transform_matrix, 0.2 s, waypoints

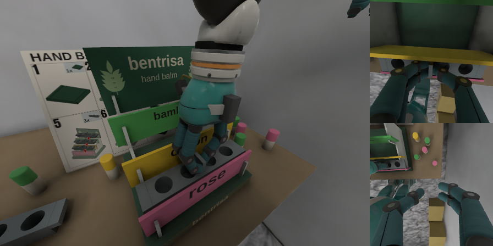R 269 -400 344, 0 -1 -100, 3 -100 1, 27, tips 0 -23 146, 12 22 147, -12 22 147. L 305 -147 110, -1 6 -100, 3 -100 -6, 2, tips 0 9 145, 12 -10 146, -12 -10 146. Base. Head -30 33. Camera 185 -45 293, 72 -42 -55, -50 -87 0
right matrix: 1.000 0.026 0.000 0.269 0.026 -1.000 -0.012 -0.400 0.000 0.012 -1.000 0.344; gripper: 0.027; thumb: 0.000 -0.023 0.146; index: 0.012 0.022 0.147; middle: -0.012 0.022 0.147
left matrix: 0.999 0.032 -0.014 0.305 0.033 -0.997 0.064 -0.147 -0.012 -0.064 -0.998 0.110; gripper: 0.002; thumb: 0.000 0.009 0.145; index: 0.012 -0.010 0.146; middle: -0.012 -0.010 0.146
base: 0.000 0.000 0.000
head: -0.522 0.580

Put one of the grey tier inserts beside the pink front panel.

right matrix: 1.000 0.026 0.000 0.269 0.026 -1.000 -0.012 -0.399 0.000 0.012 -1.000 0.344
left matrix: 0.999 0.031 -0.013 0.305 0.032 -0.998 0.063 -0.147 -0.011 -0.063 -0.998 0.103; gripper: 0.000; thumb: 0.000 -0.010 0.135; index: 0.012 0.005 0.139; middle: -0.012 0.005 0.139
